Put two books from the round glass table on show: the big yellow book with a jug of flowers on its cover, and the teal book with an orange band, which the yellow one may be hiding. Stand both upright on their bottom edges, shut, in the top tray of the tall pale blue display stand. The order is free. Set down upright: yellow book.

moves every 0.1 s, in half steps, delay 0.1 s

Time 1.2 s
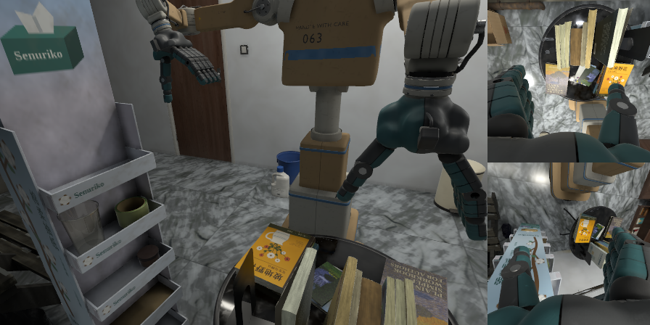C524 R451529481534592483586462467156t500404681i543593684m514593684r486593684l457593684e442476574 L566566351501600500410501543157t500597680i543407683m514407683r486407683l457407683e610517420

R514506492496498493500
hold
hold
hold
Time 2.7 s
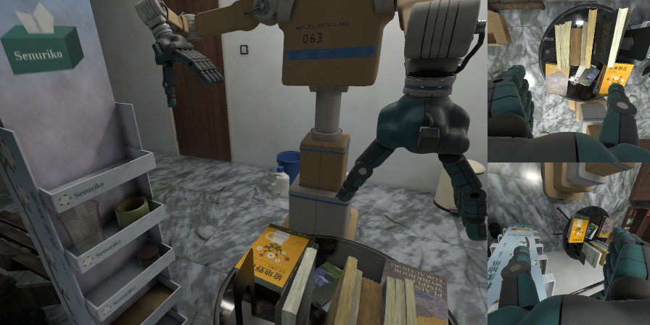C524 R453530479538590481585458469156t500405681i543592684m514592684r486592684l457592684e442480574 L566565351500600500410500543157t500596680i543408684m514408684r486408684l457408684e610517420

R525538472486494473500t500511500i500488500m500488500r500488500l500488500 L471496537506502527500t500488500i500512500m500512500r500512500l500512500
R532552458482492466500t500510499i500489499m500489499r500489499l500489499 L462492555512504536500t500489500i500511500m500511500r500511500l500511500
R537562448478490460500t500510499i500489500m500489500r500489500l500489500 L453486570516506541500t500490499i500511500m500511500r500511500l500511500
R541570440479492456500t500510499i500489500m500489500r500489500l500489500 L452480585518508543500t500490499i500511500m500511500r500511500l500511500
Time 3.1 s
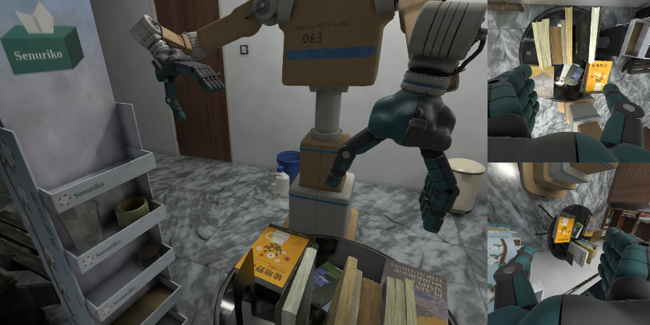C524 R459541470560575474573435481135t500417681i543578684m514578684r486578684l457578684e447505566 L557564362477597507414476545135t500583681i543422684m514422684r486422684l457422684e616525424

R544576437480494454500t500510499i500488500m500488500r500488500l500488500 L453476597523508543500t500490500i500511500m500511500r500511500l500511500
R546580435480496454500t500511500i500489500m500489500r500489500l500489500 L454472601524510541500t500489500i500511500m500511500r500511500l500511500
R547582432482498453500t500511500i500489500m500489500r500489500l500489500 L458470600526510538500t500489500i500511500m500511500r500511500l500511500
R546578435487502454500t500512500i500488500m500488500r500488500l500488500 L461468596525508536500t500489500i500511500m500511500r500511500l500511500
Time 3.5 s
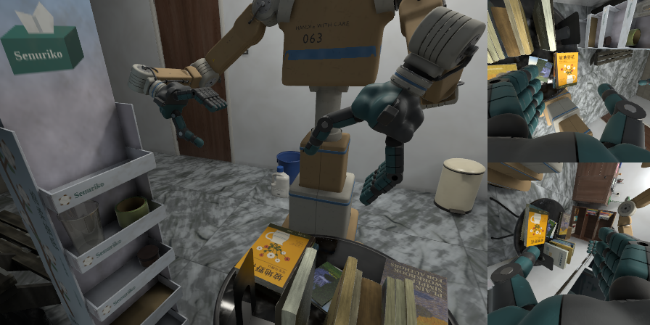C524 R468558456584544468545411495110t500428681i543564684m514564684r486564684l457564684e460529546 L547559383451584523428446544110t500571681i543436684m514436684r486436684l457436684e622534431

R546578435490504457500t500511500i500489500m500489500r500489500l500489500 L464468593525506535500t500489500i500504500m500504500r500504500l500504500
R542570442496508464500t500511500i500488500m500488500r500488500l500488500 L470470584523506531500t500491500i500504500m500504500r500504500l500504500
R541564447499510467500t500511500i500495500m500495500r500495500l500495500 L473472574522504527500t500496500i500503500m500503500r500503500l500503500
R533552457504512476500t500511500i500495500m500495500r500495500l500495500 L478476562521504521500t500496500
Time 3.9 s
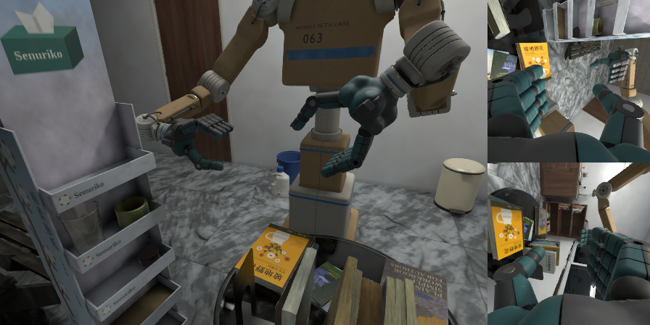C524 R477573442592513463514401500086t500440681i543551684m514551684r486551684l457551684e470536524 L539553401436567536443426536094t500562681i543442684m514442684r486442684l457442684e625541440

R526538468504510484500t500502500i500499500m500499500r500499500l500499500 L483480551516502518500t500497500i500501500m500501500r500501500l500501500
R514518483504506493500t500510499i500493499m500493499r500493499l500493499 L494488529510502512500t500489500i500504500m500504500r500504500l500504500
R507502496t500504500i500497500m500497500r500497500l500497500 Lt500499500i500501500m500501500r500501500l500501500
Rt500505500 L502496501t500492500i500504500m500504500r500504500l500504500
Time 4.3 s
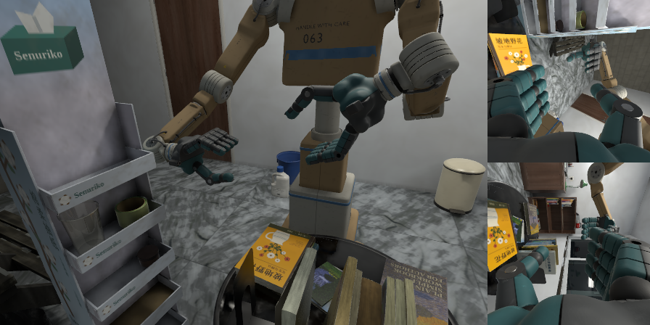C524 R480579437591505459505400498073t500448680i543547683m514547683r486547683l457547683e472534514 L537551407431559542450419531086t500557681i543445684m514445684r486445684l457445684e625543443

Rt500508499i500497500m500497500r500497500l500497500 Lt500503500i500499500m500499500r500499500l500499500
Rt500501500i500501500m500501500r500501500l500501500
Ri500501500m500501500r500501500l500501500
Ri500501500m500501500r500501500l500501500 L505496503
R507492502t500499500
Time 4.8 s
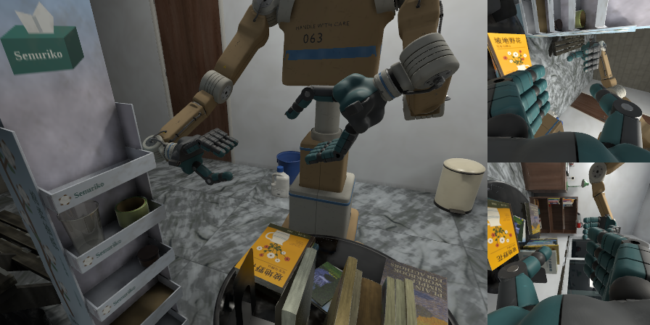C524 R479579437591506459505400497071t500450680i543547684m514547684r486547684l457547684e472534515 L536551407431559542450419531088t500558681i543444684m514444684r486444684l457444684e625543443

L505496503
hold
hold
hold
R505496503 L502500501
